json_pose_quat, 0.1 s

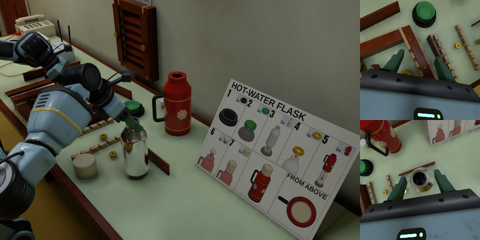R 467 -423 196, 58 -1 -81, -2 -100 0, 68. L 447 7 125, 51 -29 -81, -49 -87 0, 74. Base. Camera 121 -1189 740, 47 70 -54, 83 -56 0
{"right": {"position": [0.467, -0.423, 0.196], "rotation": [0.003, 0.952, -0.010, 0.306], "gripper": 0.068}, "left": {"position": [0.447, 0.007, 0.125], "rotation": [0.077, 0.920, -0.242, 0.297], "gripper": 0.074}, "base": [0.000, 0.000, 0.000]}

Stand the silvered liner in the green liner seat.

{"right": {"position": [0.467, -0.423, 0.197], "rotation": [0.005, 0.952, -0.010, 0.305]}, "left": {"position": [0.447, 0.007, 0.124]}}
